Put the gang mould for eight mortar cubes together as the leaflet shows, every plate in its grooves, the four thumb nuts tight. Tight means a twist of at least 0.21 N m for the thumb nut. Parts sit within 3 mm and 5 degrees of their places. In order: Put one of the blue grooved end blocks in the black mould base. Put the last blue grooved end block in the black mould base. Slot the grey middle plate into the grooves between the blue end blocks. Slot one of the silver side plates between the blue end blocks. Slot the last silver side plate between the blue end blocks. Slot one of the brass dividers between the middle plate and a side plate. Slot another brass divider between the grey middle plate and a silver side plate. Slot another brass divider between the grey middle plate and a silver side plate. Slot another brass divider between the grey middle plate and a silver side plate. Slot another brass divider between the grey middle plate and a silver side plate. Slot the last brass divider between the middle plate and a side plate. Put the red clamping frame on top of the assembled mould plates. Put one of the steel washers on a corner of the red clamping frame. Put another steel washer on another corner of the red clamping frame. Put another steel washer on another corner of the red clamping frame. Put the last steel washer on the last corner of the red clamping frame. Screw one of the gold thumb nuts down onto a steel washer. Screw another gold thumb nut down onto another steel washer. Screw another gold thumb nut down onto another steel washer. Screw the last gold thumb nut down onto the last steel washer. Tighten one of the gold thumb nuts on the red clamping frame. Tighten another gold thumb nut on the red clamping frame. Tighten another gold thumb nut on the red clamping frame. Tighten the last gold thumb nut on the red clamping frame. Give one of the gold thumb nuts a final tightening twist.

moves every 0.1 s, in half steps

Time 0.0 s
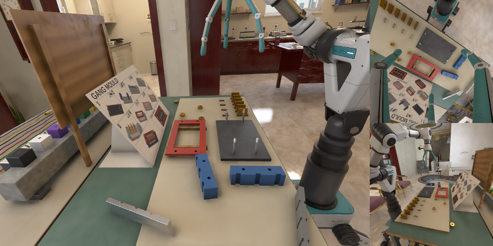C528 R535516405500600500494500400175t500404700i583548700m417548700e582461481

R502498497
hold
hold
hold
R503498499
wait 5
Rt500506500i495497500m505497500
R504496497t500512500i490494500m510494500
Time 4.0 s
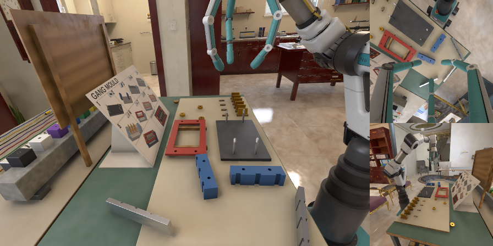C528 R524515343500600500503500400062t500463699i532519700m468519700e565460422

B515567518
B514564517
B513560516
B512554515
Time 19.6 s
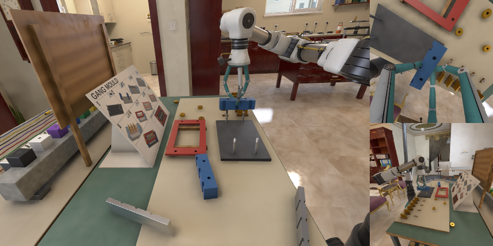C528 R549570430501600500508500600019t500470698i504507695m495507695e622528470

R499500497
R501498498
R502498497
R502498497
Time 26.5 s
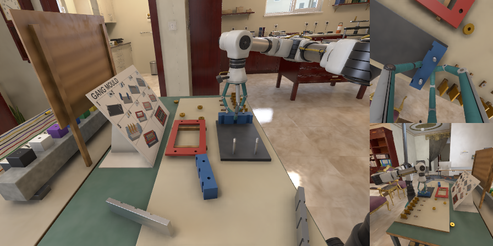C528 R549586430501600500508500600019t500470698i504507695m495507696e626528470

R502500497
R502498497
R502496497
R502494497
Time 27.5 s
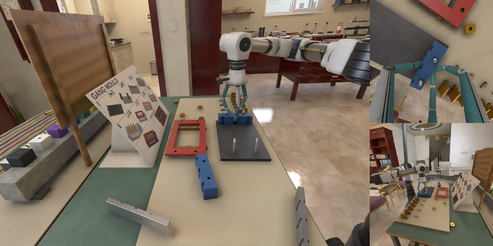C528 R549588430501600500508500600022t500469698i505509696m494509696e626528470

Rt500498500i502500500m498500500
Rt500498500i503500500m498500500
Rt500493501i512504502m489504502
Rt500492501i523508503m478508503
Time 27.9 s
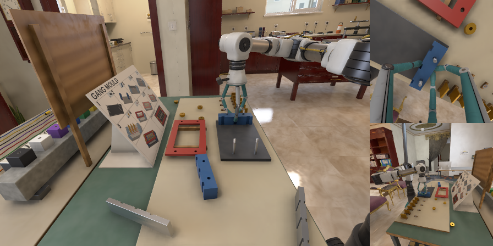C528 R549588430501600500508500600030t500465699i510510696m490510696e626528470

Rt500495501i522507503m478508503
Rt500500501i511504501m489504501
Rt500503500i502501501m498500501
Rt500504500
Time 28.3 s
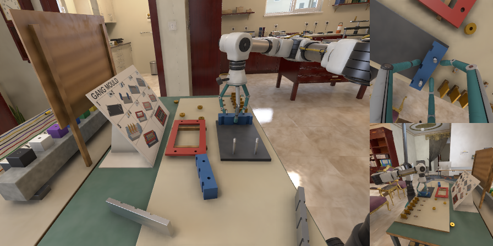C528 R549588430501600500508500600060t500460700i530517699m470518699e627528470

R502498501t500504500
Rt500504500
R502498501t500503500
hold
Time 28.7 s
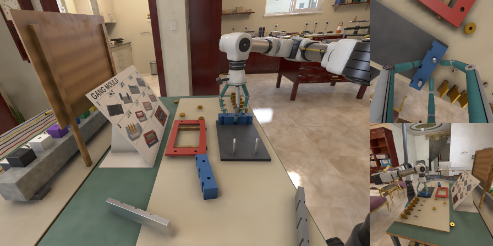C528 R549588430501600500508500600055t500466700i529517700m471517700e627528470

hold
R503474499t500496500i504502500m496502500
R503450499e493506501
R502426497500504500500i503501500
R500418491500506500500
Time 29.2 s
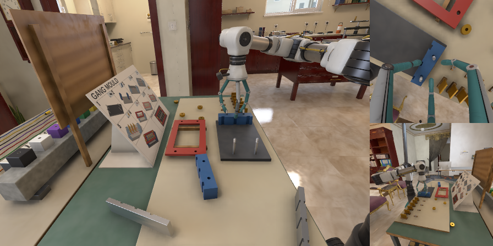C528 R549582431501600500509500600062t500462700i532519700m468518700e626529470

R492428473500514500500
R482446451502524501500
R470464426503534499500
R462476408503542499500
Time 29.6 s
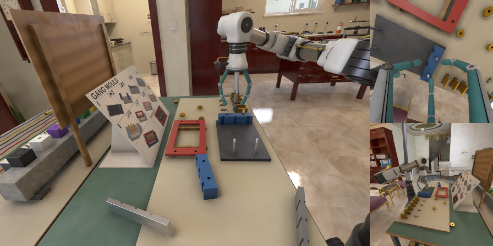C528 R547573426501600500518500598062t500462700i532518700m468518700e617526470

R459484397500546500500
R458490391500548500500
R458494391499548502500t500501500
R456496390499550502500e398472470
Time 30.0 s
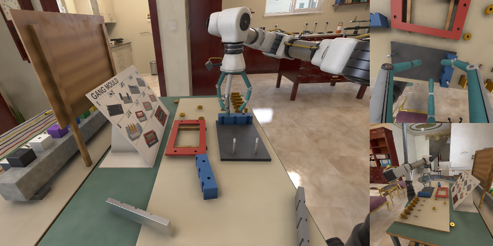C528 R538570407501600501546499589062t500462700i532518700m468518700e598522466

R456498390499550502500
R456498390499550502500
R458498391500548500500
R458498391500548500500
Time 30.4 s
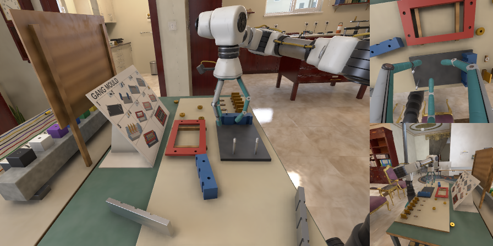C528 R530570389501600500570499572062t500463700i532518700m468518700e580517459

R458498391499550502500
R456498390499550502500
R456502390499550502500e416478430
R457508393499548502500
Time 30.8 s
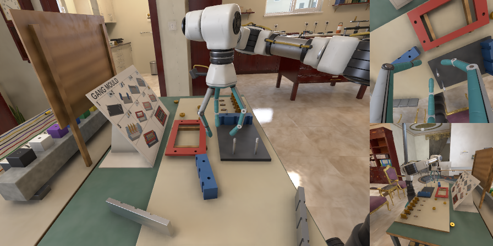C528 R522571371501600500587499549062t500463700i532518700m468518700e563513447

R459518397501548503500
R462528403501546503500
R468540418499542502500
R475548438499536502500
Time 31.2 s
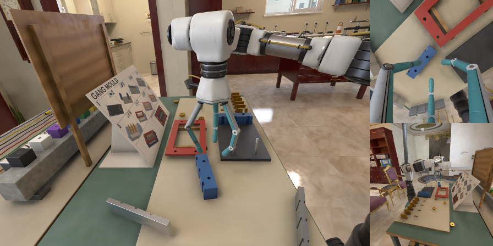C528 R515575355501600501597499524062t500463700i532518700m468518700e550512435

R487548463499528502500
R496542479499520502500
R499528490
hold
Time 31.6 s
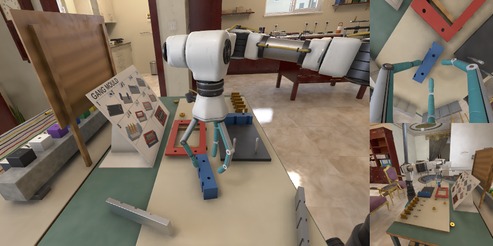C528 R513582350500600500599500511062t500463700i532518700m468518700e547514431

hold
hold
hold
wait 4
R502512497
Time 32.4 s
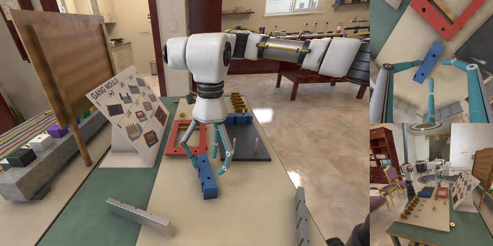C528 R513584350500600500600500510062t500463700i532518700m468518700e547515431

R503526495
R503538495
R502536497
R503524499
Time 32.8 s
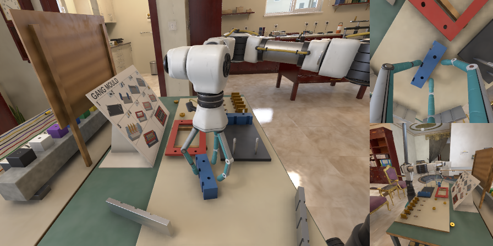C528 R513590349500600500600500510062t500463700i532518700m468518700e547517431

hold
hold
hold
R502498497502502501500t500503500i497499500m503499500
R502500497t500509500i493496500m507496500
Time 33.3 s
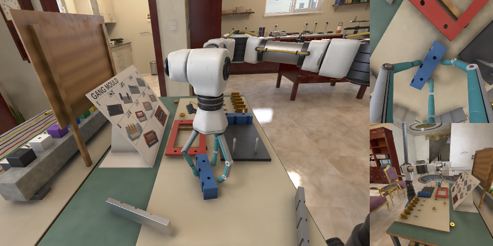C528 R513591349500600500600500510062t500463700i532518700m468518700e547518431

Rt500512500i490494500m511494500
Rt500513500i490494500m511494500
Rt500499500i489494500m511494500
Rt500506498i496498499m504498499
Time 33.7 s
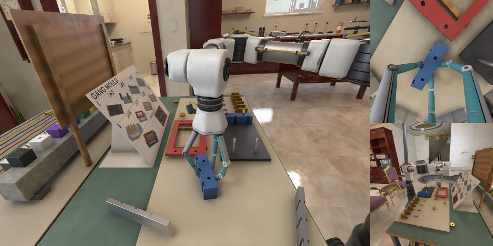C528 R512591349500600501600500509037t500471701i520512700m481512700e546518431

Rt500522493i480488492m520487492
Rt500538486i464479480m536478480
Rt500546481i458473475m542473474
Rt500546480i473474482m527473481
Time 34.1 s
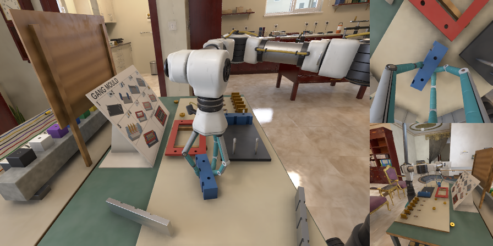C528 R512591349499600501600500509020t500473699i504510694m496510695e546518431

Rt500544482i475472483m525472482
Ri476471483m525471482
R505486498i477471483m524470482
R505470498
R505446498500510500500i478470484m523470483e506478506
R505420498499530502500e509464508
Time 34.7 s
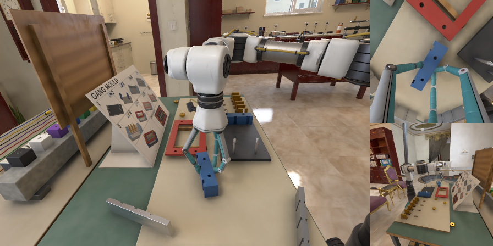C528 R513588350500600501600500506020t500472699i504510695m496510695e547517431

R510406503499554502500i479469484m521469483e513458510
R518396508499572502500e517458514
R531402518499584502500t500545481i481469484m520469483e524464523
R545414525499588502500e531472531
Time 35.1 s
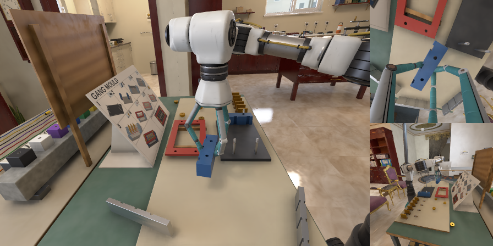C528 R515573351500600500594500466020t500472699i504510695m496510695e549510432

R558434535500588500500i482468485m519468484e539476540
R566450542500588500500e548482550
R570466546500590500500i484468485m517468484e554490555
R575478546500590500500e556500556
